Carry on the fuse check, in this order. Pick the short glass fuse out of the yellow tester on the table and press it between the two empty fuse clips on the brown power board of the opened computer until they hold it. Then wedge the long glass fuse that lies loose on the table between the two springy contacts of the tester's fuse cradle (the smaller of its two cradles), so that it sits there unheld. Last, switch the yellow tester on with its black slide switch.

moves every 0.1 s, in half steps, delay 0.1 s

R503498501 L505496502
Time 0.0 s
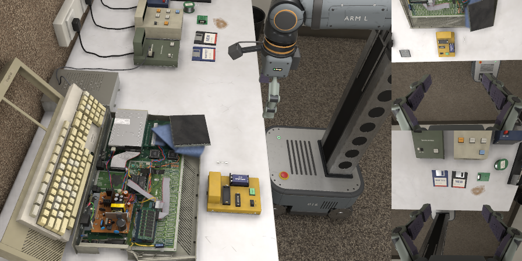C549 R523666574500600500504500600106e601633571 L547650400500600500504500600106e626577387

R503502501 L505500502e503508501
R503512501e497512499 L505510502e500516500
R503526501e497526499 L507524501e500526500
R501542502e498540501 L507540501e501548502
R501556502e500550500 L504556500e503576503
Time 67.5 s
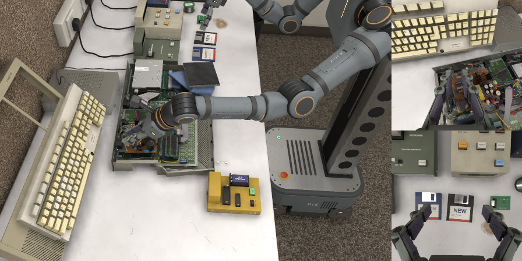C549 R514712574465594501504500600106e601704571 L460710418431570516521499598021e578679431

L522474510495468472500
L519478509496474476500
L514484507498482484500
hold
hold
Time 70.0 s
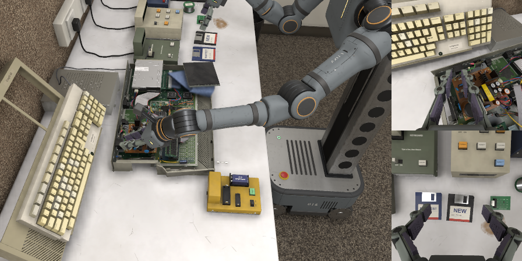C549 R514712574465594501504500600106e601704571 L459714417426563523530500595021e578678430

L501516502
hold
hold
hold
hold
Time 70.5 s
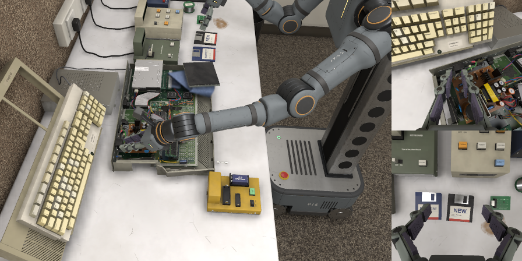C549 R514712574465594501504500600106e601704571 L458717417426563524531500595021e578677430

hold
hold
L503496503
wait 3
L503498501
L503500501
L504504500
L505504502
L507506501
L507510501
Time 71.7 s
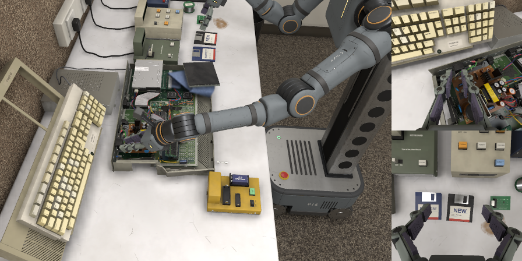C549 R514712574465594501504500600106e601704571 L458717417426563524531500595021e577677430

L507512501
hold
L506514500
hold
hold
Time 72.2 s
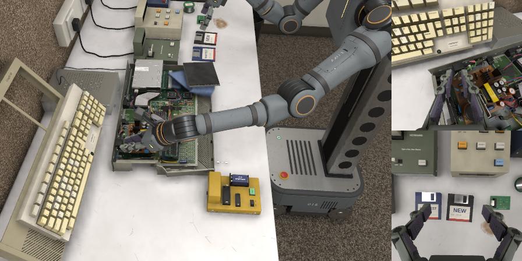C549 R514712574465594501504500600106e601704571 L458717417425562524531500595021e578677430

hold
L508516499
L508518499
L508520499
L508520499
L508520499
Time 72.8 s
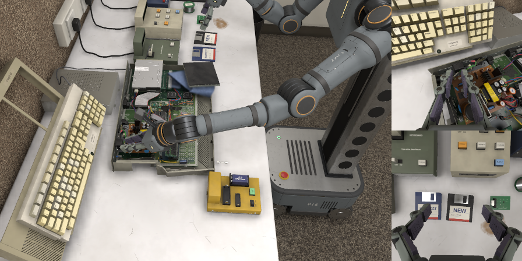C549 R514712574465594501504500600106e601704571 L458718417425562524531500595021e578678430

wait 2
L506512500
L504504500
L503496501
L503486501
L503474503
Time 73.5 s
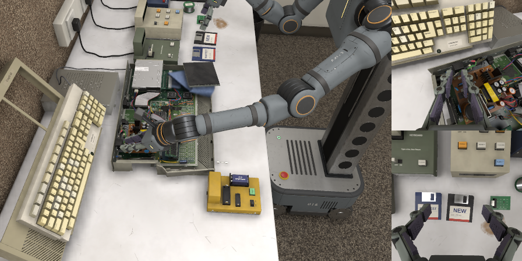C549 R514712574465594501504500600106e601704571 L458718417426562524531500595021e578677430

L506462504
L509458507498492494500
L514458507498486486500
L517464510497476477500
L520466511495470472500
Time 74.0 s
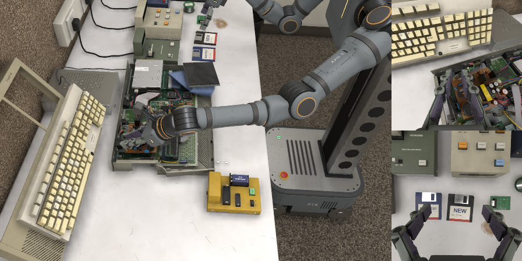C549 R514712574465594501504500600106e601704571 L459712418427565521528500596021e579679430

L522470512494466470500
L522470512494466470500
L522474510495468472500
L518478508496474476500
L514484507498482484500
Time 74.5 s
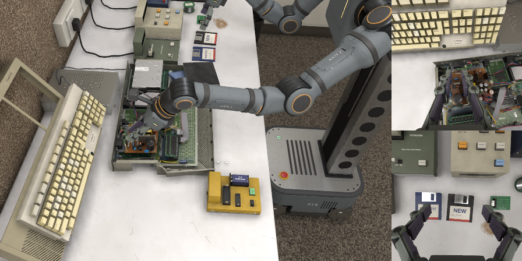C549 R514712574465594501504500600106e601704571 L463707420438578505507499600021e576678434

hold
hold
hold
hold
L513502490501500502500
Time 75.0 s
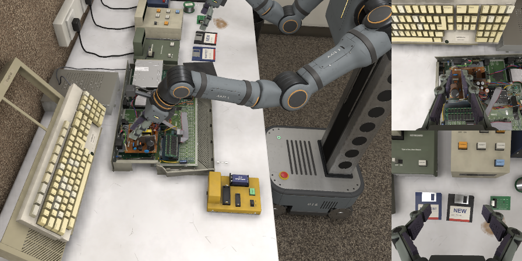C549 R514712574465594501504500600106e601704571 L464705421444583500499500600021e574677436

L523508477501500508500
L541516459500500515500
L553522445500500520500
L561526440500500522500
L560526442500500522500
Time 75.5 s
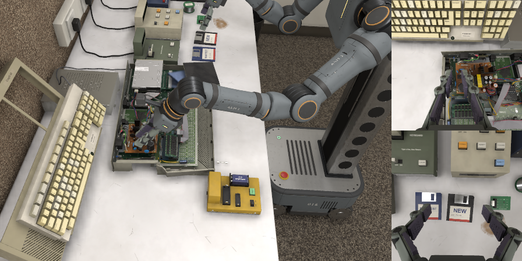C549 R514712574465594501504500600106e601704571 L469707415439579499499500600021e581683431

L549524456501502517500
L533522469
L516522482499502507500
L507524491499500503500
L502526495
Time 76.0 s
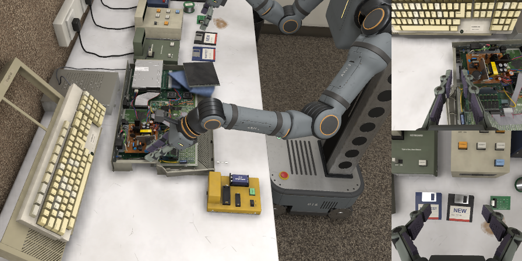C549 R514712574465594501504500600106e601704571 L477713406431572500500500600021e595688420

L501524497
L499522498
L499520498
L500514500
hold
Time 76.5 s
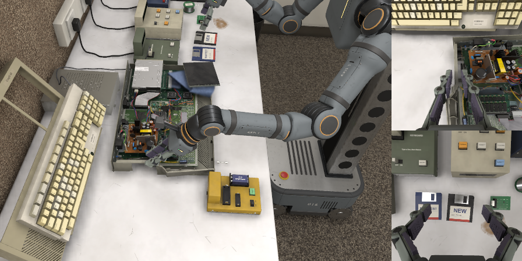C549 R514712574465594501504500600106e601704571 L477718405431572500500500600021e595689421

hold
hold
hold
L503496501500500500479
hold
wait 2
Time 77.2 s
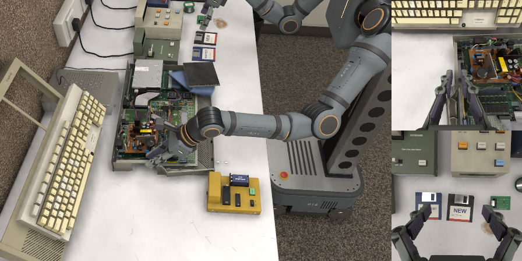C549 R514712574465594501504500600106e601704571 L477719405431572500500500600015e596690421

hold
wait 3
L501492502
L501486502
L499482503
L497476503
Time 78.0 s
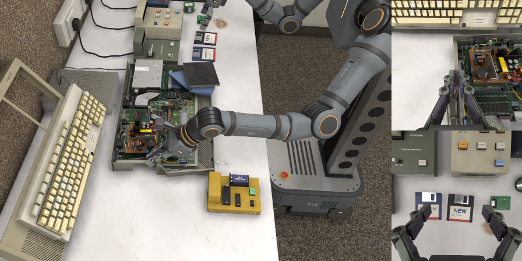C549 R514712574465594501504500600106e601704571 L477719405431573500499500600008e595689421

L489474505499502503500
L483474505500504504500
L474474506500506504500
L474478505500506504500
L474482505500506504500
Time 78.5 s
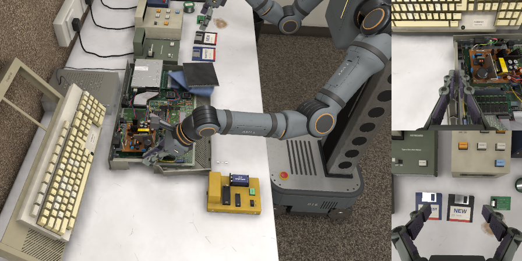C549 R514712574465594501504500600106e601704571 L474718405432573501502500600008e592688422

L477484503500506504500
L483486496
L494480490
hold
hold
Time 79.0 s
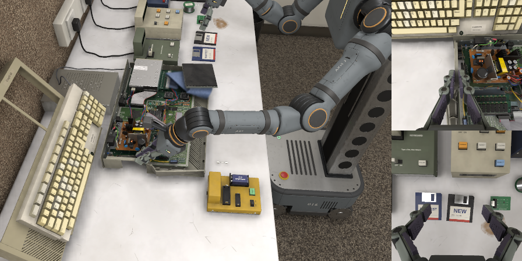C549 R514712574465594501504500600106e601704571 L469717405431573504505499600008e587685424

L505484491
R504496500
hold
hold
L506486478
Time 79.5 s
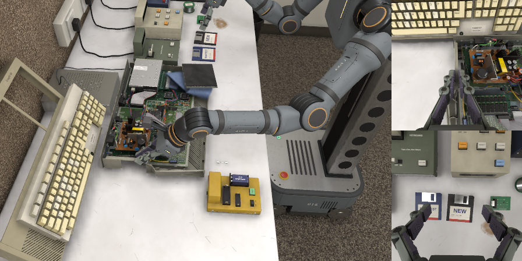C549 R514712574465594501504500600106e601704571 L469717405431573504506499600008e587684424

L505486461
L504486442
L504486431
L506488426
L506486426
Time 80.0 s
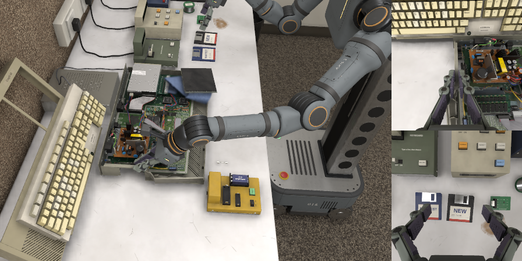C549 R514712574465594501504500600106e601704571 L469717397431572505506499600008e586681422

R503498503 L508486425
L506486426
L508490436
L509494449
L509498466
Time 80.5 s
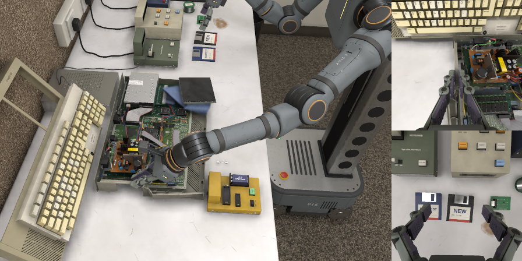C549 R514712574465594501504500600106e601704571 L469717385431572505505499600008e581673420

L510500476
hold
L508492492
hold
hold
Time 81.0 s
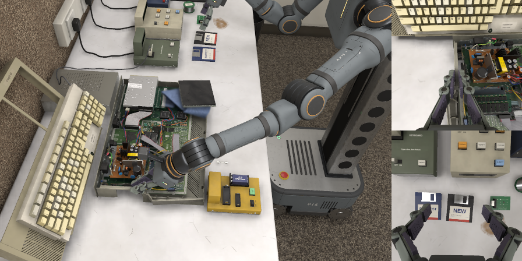C549 R514712574465594501504500600106e601704572 L469719382431572504505499600008e579668420

hold
L504498498498500501512
L503498501500500500500
L503498503
L503500503
hold
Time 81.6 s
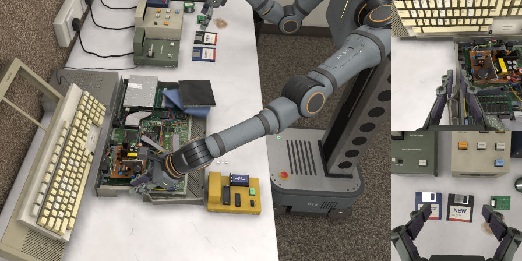C549 R514712574465594501504500600106e601704571 L469718381431572504505499600020e578666420

R501498502
L506498504
hold
R503498501
hold
hold
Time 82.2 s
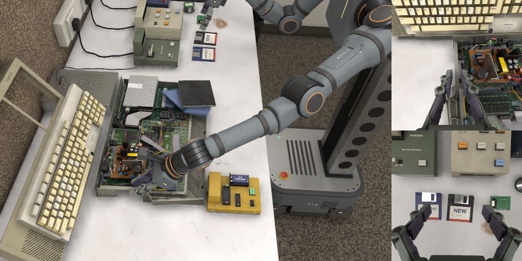C549 R514712574465594501504500600106e601704571 L469719381431572504505499600020e577666420

L504496505
hold
R503494501 L504492505
R503484501e497486499 L503482503e496482502
R503468501e497470499 L505466502e496466502
R501450502e497452499 L505448502e496450502
R503436501e493440499 L506432504e500444500
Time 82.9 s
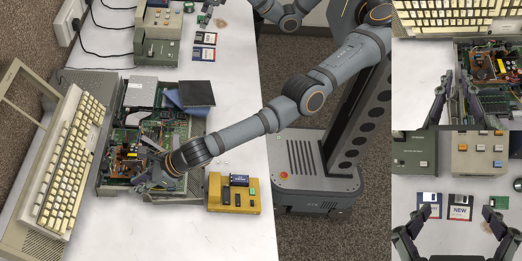C549 R514709574465594501504500600106e601703571 L468717382431572504505499600020e578665420

R503428503e493436499 L506426504e500442500
R503428501e493436499 L503426503e500440500
R501436502e496440500 L505436502e496438502
R501442502e497442499 L503440503e496438502
R501444502e497442499 L504438505e496440502
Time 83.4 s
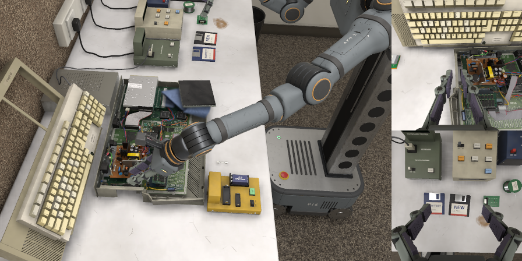C549 R514697574465594501504500600106e600691571 L468705382431572504505499600020e578654420

R503442503e497442499 L504438505e496440502
R503442503e497442499 L506438504e496440502
R503442503e499442498 L505440502e496438502
R503446501e499442498 L505444502e494436502
R503456501e504446498 L505452502e492432506
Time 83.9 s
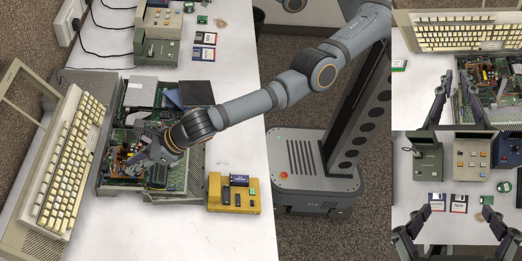C549 R514685574465594501504500600106e600680571 L469693382431572504505499600020e578644420

R503470501e504460498 L504468505e492448506
hold
hold
hold
hold
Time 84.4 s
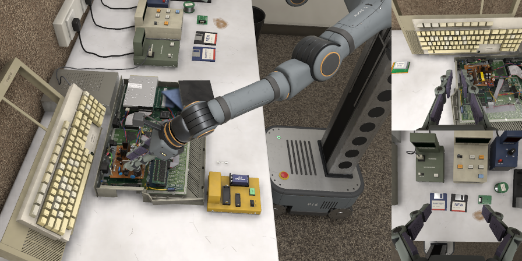C549 R514681574465594501504500600106e601673571 L469688382431572504505499600020e577635421

hold
L508496518499500498510
L510500539
L516504574500500494500
L520510604500500489500
L524512629499500487500
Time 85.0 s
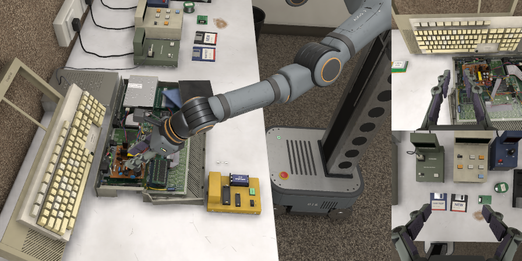C549 R514681574465594501504500600106e601673571 L469688384432573504505499600030e581641421

L525514643499500487500
L526514650498500486500
L525516652500500485500
R501498502 L525516652500500485500
L524516650500500485500
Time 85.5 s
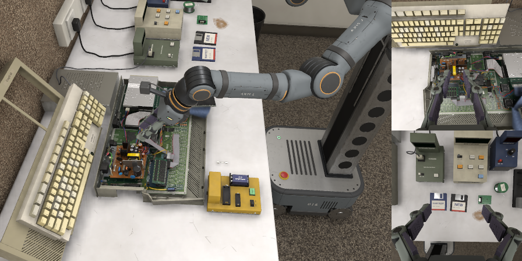C549 R514681574465594501504500600106e601673571 L473692412439579503505500600030e587656428

L524516650500500485500
L524514650500500485500
L525516652500500485500
L524516650498500486496
L523518649498500486500
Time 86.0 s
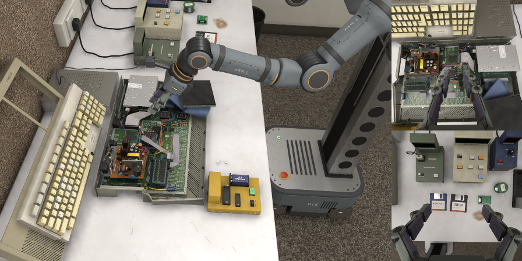C549 R514681574465594501504500600106e601673571 L478696441447585503504500600030e587664444

L521522643498500486500
L519524638498500486500
L515528630499500487500
L514530626500500489500
L512532623501500491500
